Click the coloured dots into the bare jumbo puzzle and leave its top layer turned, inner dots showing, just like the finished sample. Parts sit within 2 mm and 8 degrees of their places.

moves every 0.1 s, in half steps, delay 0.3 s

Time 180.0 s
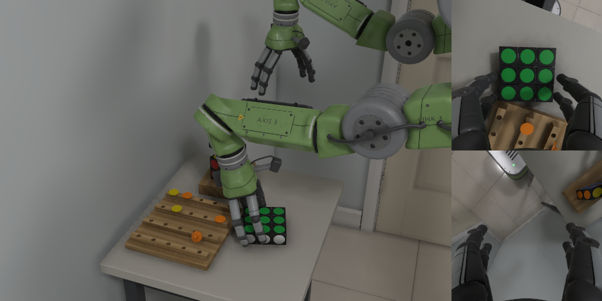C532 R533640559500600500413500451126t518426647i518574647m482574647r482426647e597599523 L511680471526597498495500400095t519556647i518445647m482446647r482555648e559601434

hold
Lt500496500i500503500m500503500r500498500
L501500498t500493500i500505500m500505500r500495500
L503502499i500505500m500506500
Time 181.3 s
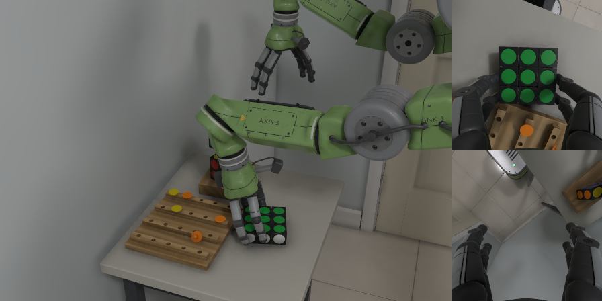C532 R533640559500600500413500451126t518426647i518574647m482574647r482426647e597599523 L511679472525597499495500400084t519551647i518451647m482451646r482551646e560602434

L520454496505502551500r500474498
L521476497506500553500
L517492497505500555500t500486500i500521499m500522499r500476499
L517502497505502555500
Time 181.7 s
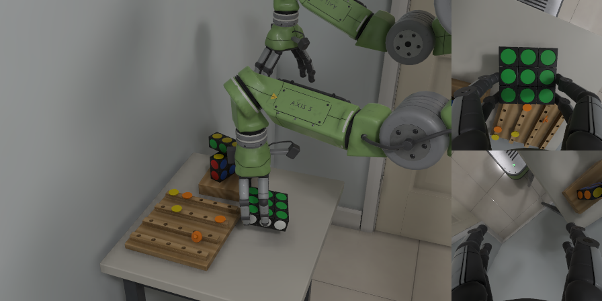C532 R533640559500600500413500451126t518426647i518574647m482574647r482426647e597600523 L512667471501600501494501400084t519551647i518451647m482451647r482551647e572602427

L517502497505502555500t500487500i500520499m500521499
L517504497507502556500r500477499
L517504497506502558500
L518506495506502558500
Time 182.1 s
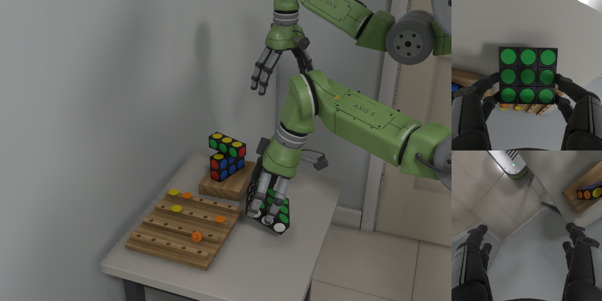C532 R533640559500600500413500451126t518426647i518574647m482574647r482426647e597600523 L515665471462592504493502400084t519551647i518451647m482451647r482551647e589606413

L517506497504502557500
L515506496504502557500
L512506497504500557500
L512510499506500553500
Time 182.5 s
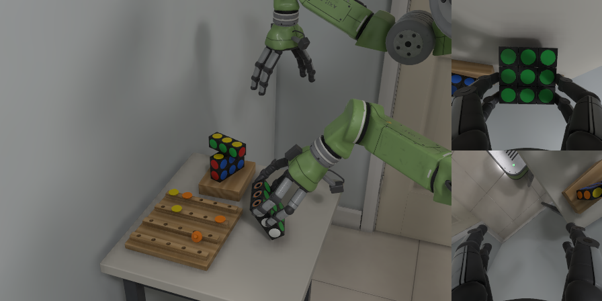C532 R533640559500600500413500451126t518426647i518574647m482574647r482426647e597600523 L517666471428569508491502400084t519551647i518451647m482451647r482551647e594608398

L511510501505500546500
L507516499504500530500
L504518500503500517500
L503516499501500507500
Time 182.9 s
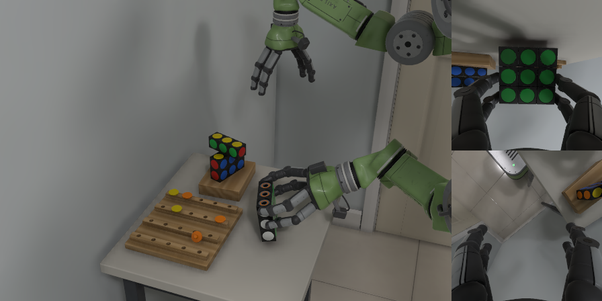C532 R533640559500600500413500451126t518426647i518574647m482574647r482426647e597600523 L519667470407537509490500400084t519551647i518451647m482451647r482551647e587613394

L503510499
hold
hold
L501502498t500493500i500510500m500511500r500488500
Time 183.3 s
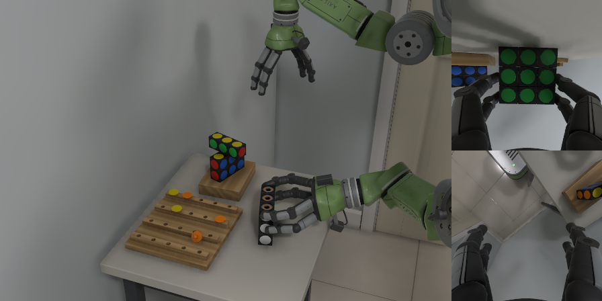C532 R533640559500600500413500451126t518426647i518574647m482574647r482426647e597600523 L520670471404525510490500401084t519551647i518451647m482451647r482551647e585617397

L501500498t501500500i500501500m500500501r500500501
Lt500501500i500499500m500499500r500501500
L503500499t500502500i500499500m500499500r500501500
L507498499t500502500i500498500m500499500r500502500
L514496498t500503500i500498500m500498500r500502500
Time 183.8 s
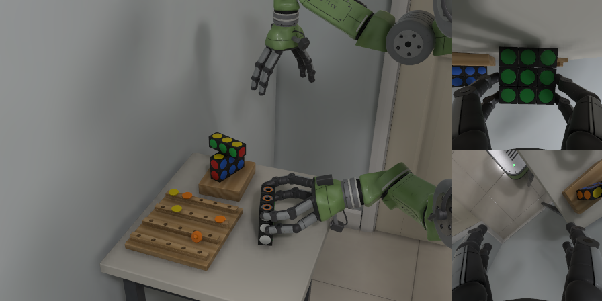C532 R533640559500600500413500451126t518426647i518574647m482574647r482426647e597600523 L520670471404525510490500401086t519552647i518450647m482450647r482551647e585617397

L527492495t500506500i500493500m500492500r500507500
L538490493m500493500r500506500
L536490494r500504500
L526492496
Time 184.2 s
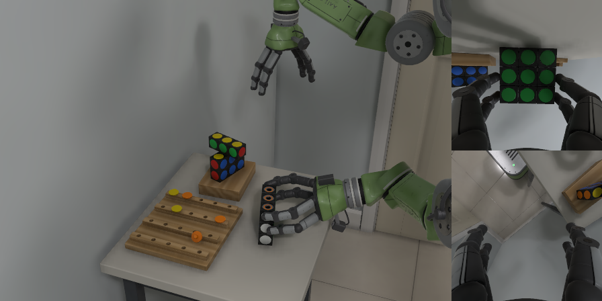C532 R533640559500600500413500451126t518426647i518574647m482574647r482426647e597600523 L521669471404526510490500401091t519554647i518448647m482448647r482554647e584617396

hold
L504498500
hold
hold
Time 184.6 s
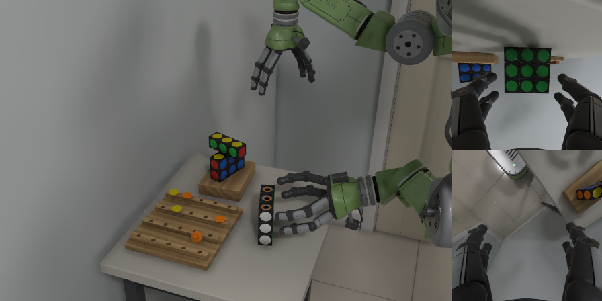C532 R533640559500600500413500451126t518426647i518574647m482574647r482426647e597600523 L527668470404526510490500401101t519559647i518442647m482441647r482559647e581617395

L500486500t500493500i500505500m500504500r500496500
L498470499499500497500t500488500i500510500m500510500r500490500
L489448499496502489500t500488500i500511500m500511500r500489500e507484475
L479432502494502484500t500493499i500511498m500511499r500489499e518484466
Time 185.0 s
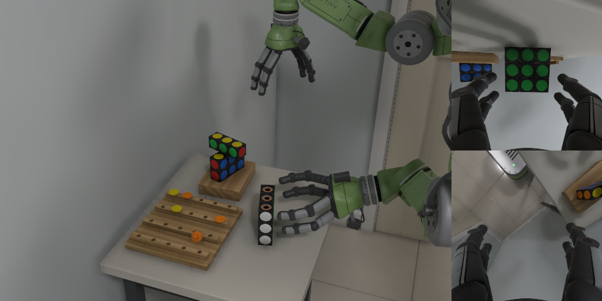C532 R533640559500600500413500451126t518426647i518574647m482574647r482426647e597600523 L528667470404526510490500401101t519559647i518442647m482441647r482559647e581617395

L470432504491502476500t500496500i500512493m500511494r500489495e533488471
L463448505491504472500t500497500i500512488m500512490r500489490e543494487
L458472505490504469500t500495496i500512486m500513485r500487485
L458490505490504469500t500493492i500511490m500511489r500489488
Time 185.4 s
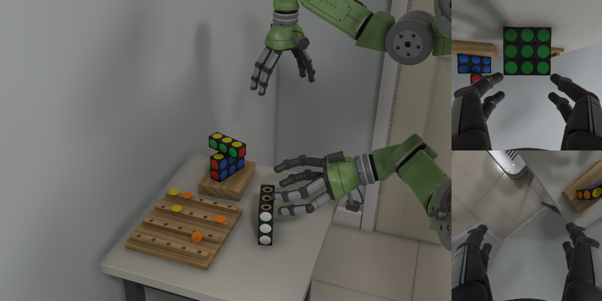C532 R533640559500600500413500451126t518426647i518574647m482574647r482426647e597600523 L525656470407535510489498401075t519546647i518455646m482454646r482547646e583614391

L460498506490506469500t500492489i500510495m500510493r500489493
L460502506491506467500t500489488i500508499m500508498r500491498
L460502506491506467500t500490492r500495500
L460502506491508467500t500492495r500497500
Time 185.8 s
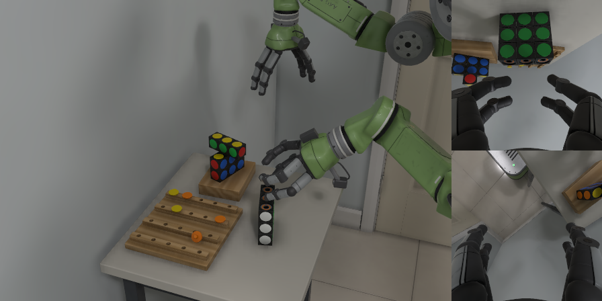C532 R533640559500600500413500451126t518426647i518574647m482574647r482426647e597600523 L516652471418556509485495401053t519539641i518471631m482470632r482530632e592612391

L461502504491508467500t500494498
L461502504491508467500t500505501i500502499m500502499r500498499
L461502504491508467500t500496500i500500499m500501500r500499500
L463504505493508468500
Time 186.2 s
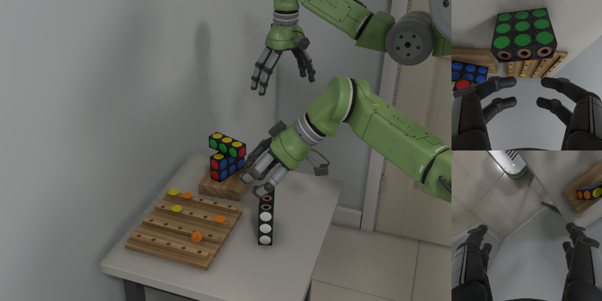C532 R533640559500600500413500451126t518426647i518574647m482574647r482426647e597600523 L507653472434574509479493402034t519527631i518477631m482477631r482524631e595612402

L463508505493508468500i500499500m500499500
L461516504494508466500
L461536504494508466500
L463556505493508468500
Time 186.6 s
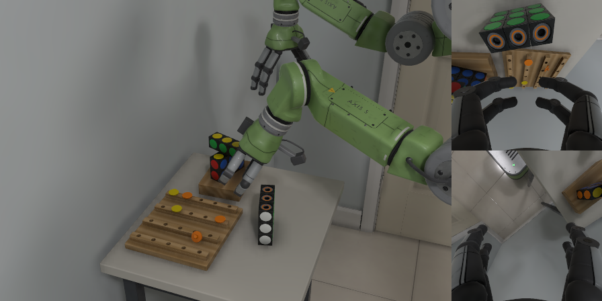C532 R533640559500600500413500451126t518426647i518574647m482574647r482426647e597600523 L500655473453588508472494404030t519524631i518477630m482478630r482523631e587611416

L468568503496508472500
L472570503496506474500
L483562499497504483500
L492546498499502493500
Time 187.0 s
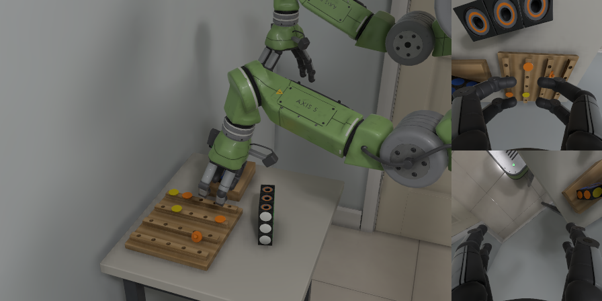C532 R533640559500600500413500451126t518426647i518574647m482574647r482426647e597600523 L492664474476597506465497406030t519523631i518477630m482477630r482523631e573610427

L501532498
L503518499
hold
L500500500
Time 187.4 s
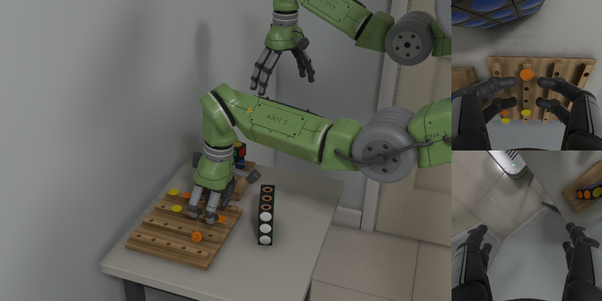C532 R532640559500600500413500451126t518426647i518574647m482574647r482426647e597600523 L488676474487599505462500407030t519523631i518477630m482477630r482523631e563611431

hold
hold
L503504499t500498500i500502501m500502501r500497500
L504508502t500493500i500508501m500508501r500495500
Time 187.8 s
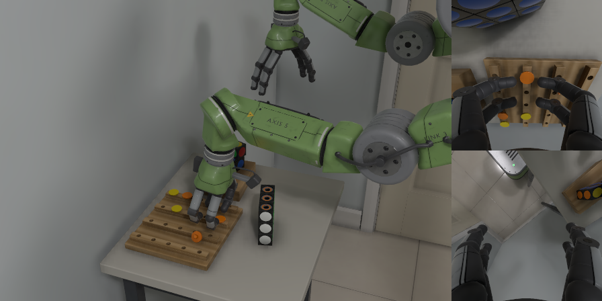C532 R533640559500600500413500451126t518426647i518574647m482574647r482426647e597600523 L488678474487599505462500407030t519523631i518477630m482477630r482523631e563611431

L504506502t500491500i500510500m500510500r500495500
Lt500497500i500505500m500505500r500495500
L503500499t500503500i500504500m500504500r500495500
Lt500502499i500502499m500501500r500499500
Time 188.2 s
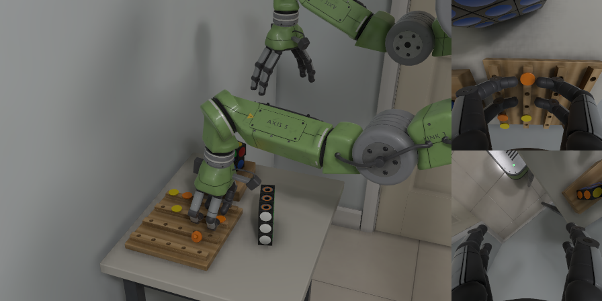C532 R533640559500600500413500451126t518426647i518574647m482574647r482426647e597600523 L489679474487599505463500407022t519519631i518481631m482481631r482520631e563612431

Lt500499498i500505498m500504498r500497498
Lt500496498i500505497m500505497r500497497
Lt500495499i500506498m500506498r500495498
hold
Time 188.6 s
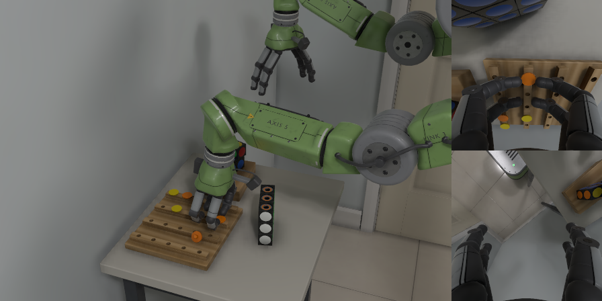C532 R533640559500600500413500451126t518426647i518574647m482574647r482426647e597600523 L489679474487599505462500407019t519520631i518485631m482486631r482516631e563612431

hold
Lt500496498
L501494498i500506497
L503484499
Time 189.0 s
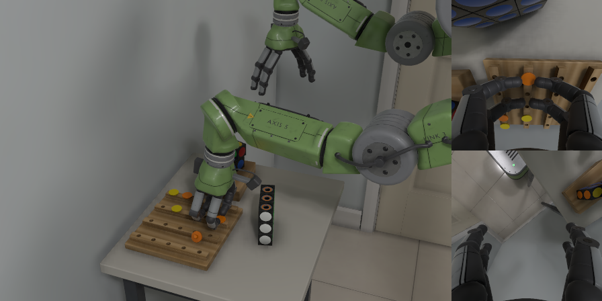C532 R533640559500600500413500451126t518426647i518574647m482574647r482426647e597600523 L489679474487599505462500407017t519518631i518485631m482491629r482511628e563612431

L503458499
L508434497t500498499i500505498m500498501r500502501
L525416489i500504498
L546412482i500505498
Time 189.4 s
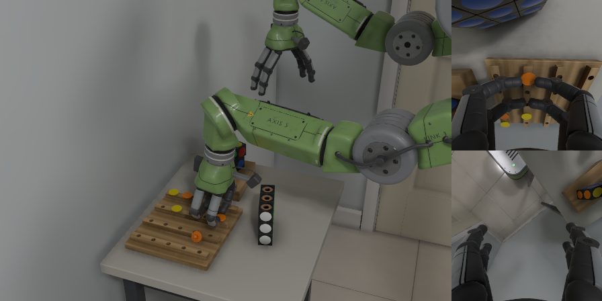C532 R533640559500600500413500451126t518426647i518574647m482574647r482426647e597600523 L489677474487599505462500407017t519518631i518485631m482492628r482510628e563611431

L568422472t500497499m500500499r500500499
L581442467t500496498i500506497m500501499r500499499e561488462
L581472467m500502499r500498499e560502461
L568500472499500497500t500495497i500507496m500502499e551508466
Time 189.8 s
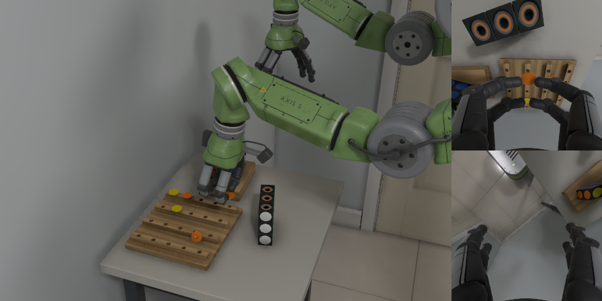C532 R533640559500600500413500451126t518426647i518574647m482574647r482426647e597600523 L495660472486599506463500407017t519518631i518486631m482490629r482512629e568607429

L546518482e535508477
L525524489e519508487
L509518495t500497499i500505498m500499501r500501501
L503512497t500498499i500504499m500497502r500503502
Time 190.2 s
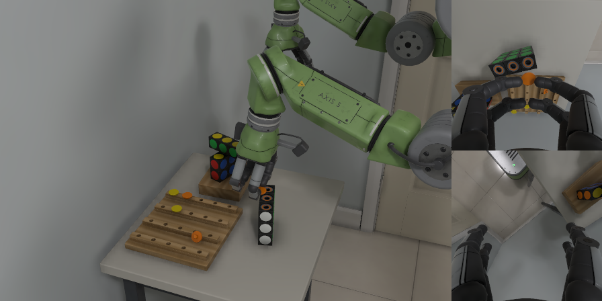C532 R533640559500600500413500451126t518426647i518574647m482574647r482426647e597600523 L510656466486599506463500407017t519518631i518486631m482492628r482510628e581606421

Lr500502501
Lt500497498
hold
hold
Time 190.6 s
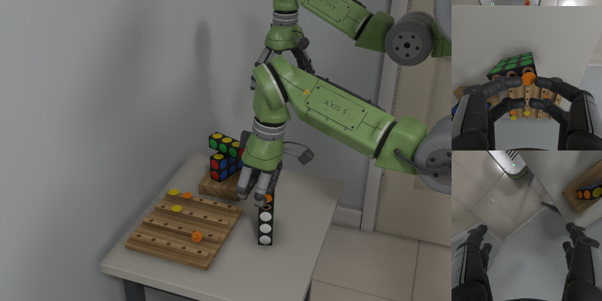C532 R533640559500600500413500451126t518426647i518574647m482574647r482426647e597601524 L512659465487599505463500407017t519519631i518486631m482491629r482512629e584608419

L502504501495500502500
L501508503490500502500
L502512501490500502500
L502516501
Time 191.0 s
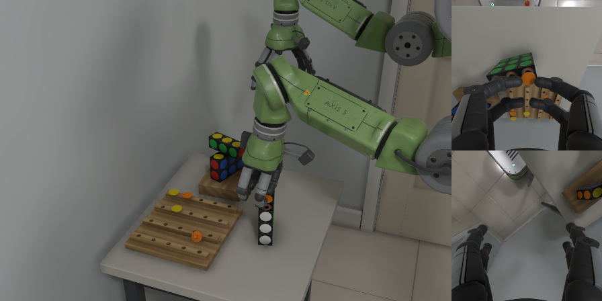C532 R533640559500600500413500451126t518426647i518574647m482574647r482426647e597601523 L512659465487599505463500407017t519518631i518486631m482490630r482512629e584608419

L503514499497500501500
L503510499
hold
hold
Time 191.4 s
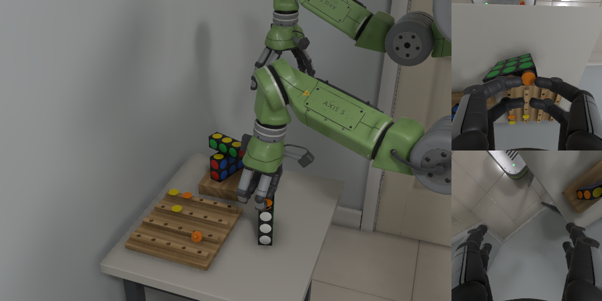C532 R533640559500600500413500451126t518426647i518574647m482574647r482426647e597601524 L512662466486599499463494407017t519518631i518486631m482490630r482512629e583608420

hold
L501500498t500499500i500502499
L501502498t500501500i500501500
Li500499500m500499500r500501500
Lt500502499i500498500m500498500r500502500
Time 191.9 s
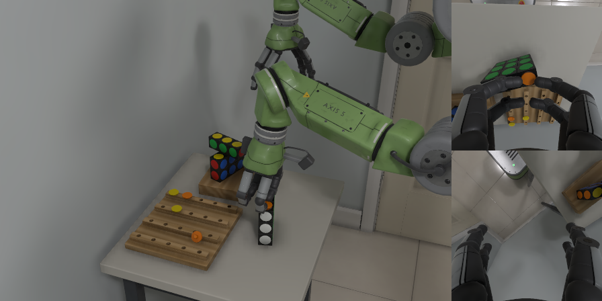C532 R533640559500600500413500451126t518426647i518574647m482574647r482426647e597601523 L512663466486599499463493407017t519518631i518486631m482490630r482512629e583609420

Lt500502500i500496501m500497500r500503500
Lt500503500i500495501m500496500r500504500
L502498501t500505500i500489501m500490501r500508501
L502496501t500503500i500489500
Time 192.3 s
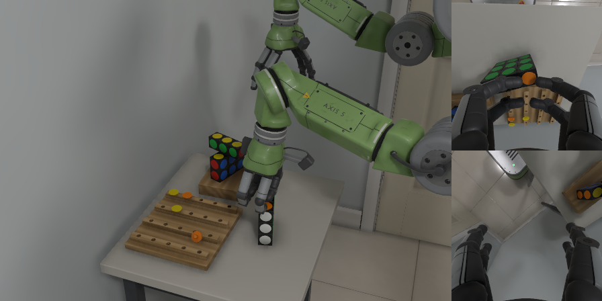C532 R533640559500600500413500451126t518426647i518574647m482574647r482426647e597601523 L512664466486599499463494407018t519520631i518486631m482489630r482513629e583609420

L503492503505500498500t500501500i500490500m500493501r500506501
L505490509510500498500m500496500
L504492515515502496500t500499500i500501500
L505496518516502494500i500503500
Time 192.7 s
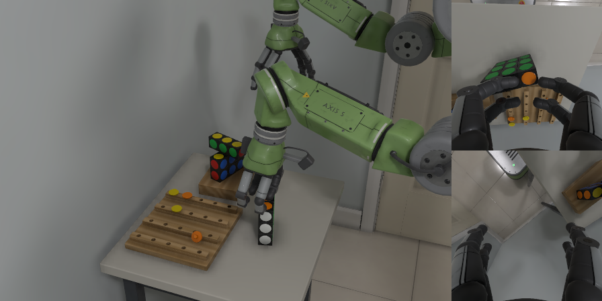C532 R533640559500600500413500451126t518426647i518574647m482574647r482426647e597601524 L512663466486599499463494407030t519524631i518478631m482481630r482520630e582609420

L504508511511500496500
L503520503504500500500i500502500
L503524499
L504524500
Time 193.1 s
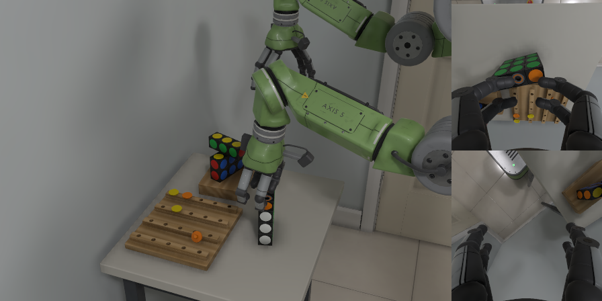C532 R533640559500600500413500451126t518426647i518574647m482574647r482426647e597601523 L513662469489599508462503408033t519523631i518475631m482477630r482523630e583609420

L504524500
hold
Lt499500504
Lt499501505
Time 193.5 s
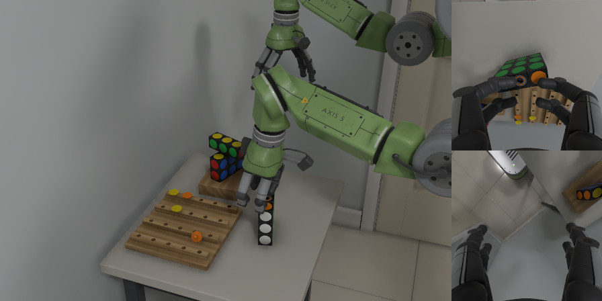C532 R533640559500600500413500451126t518426647i518574647m482574647r482426647e597601524 L513664469489599510462505408029t519523628i518477630m482477630r482523630e583609420

Li500499502
L504518500t500501506
L504510500
L502500501t500502506i500499502
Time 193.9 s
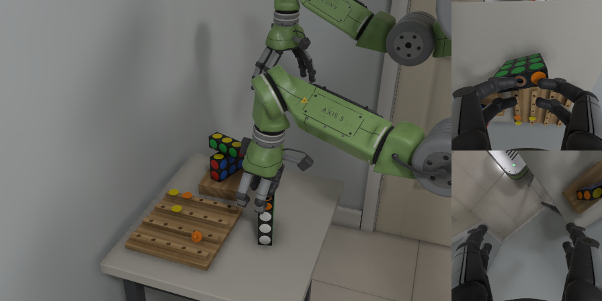C532 R533640559500600500413500451126t518426647i518574647m482574647r482426647e597601524 L513664469489599509462504408029t518522627i518478629m482477630r482523630e583609420

L498488504t500502506i500499502
L493478506t500502505i500501500
L477474516i500501499
L456476528t500500497
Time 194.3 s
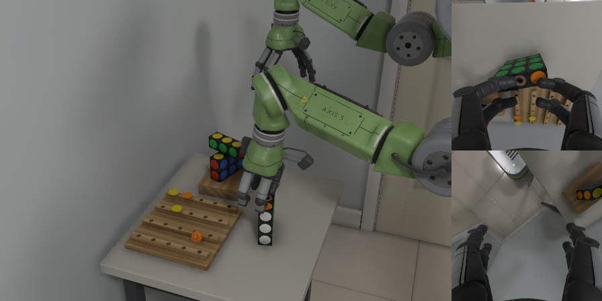C532 R533640559500600500413500451126t518426647i518574647m482574647r482426647e597601524 L513664469489599509462504408029t518522630i518477631m482477630r482523630e583609420

L435484541499500502500t500499496
L422492550497500501500
L418498555497498503500
L416498554t500500499
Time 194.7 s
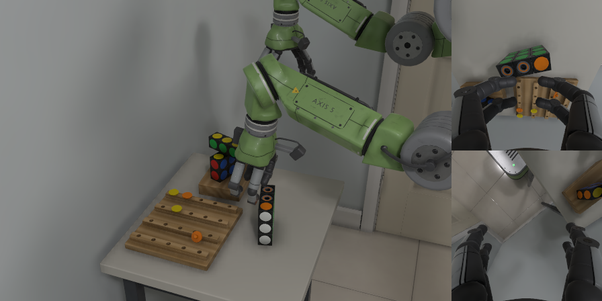C532 R533640559500600500413500451126t518426647i518574647m482574647r482426647e597601524 L508659473489599510462505408031t518524634i518477631m482477630r482523630e578608423

L418500553498500504500
L418506553498500504500
L422524550
L429542544498500504500
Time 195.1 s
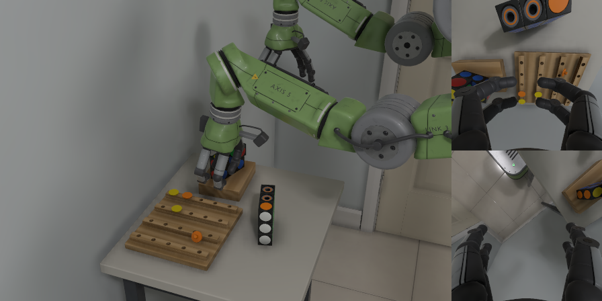C532 R532640559500600500413500451126t518426647i518574647m482574647r482426647e597601523 L491659483489599507462503407030t518523631i518478631m482477630r482523630e561605435

L451558530
L472564518
L490560507
L500546500
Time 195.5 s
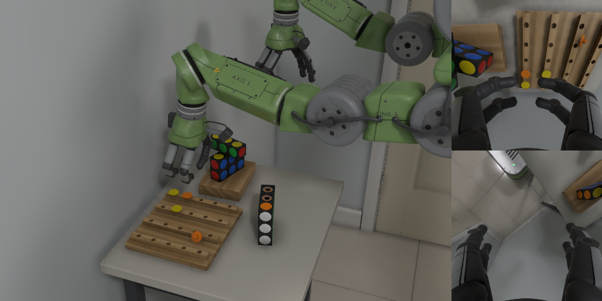C532 R533640559500600500413500451126t518426647i518574647m482574647r482426647e597601523 L474664493488599505462501407030t518523631i518478631m482477630r482523630e545602446

L503532497
L503520497
hold
hold
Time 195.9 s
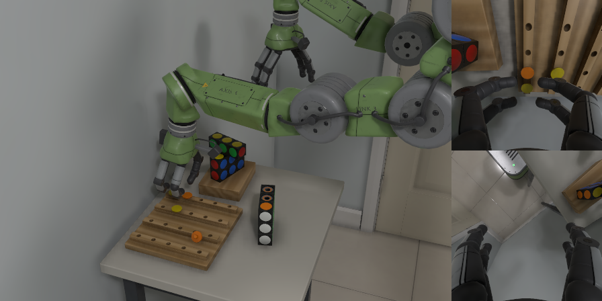C532 R533640559500600500413500451126t518426647i518574647m482574647r482426647e597601523 L470675496487599505462500407030t518523631i518477631m482477630r482523630e541603449

hold
hold
hold
hold
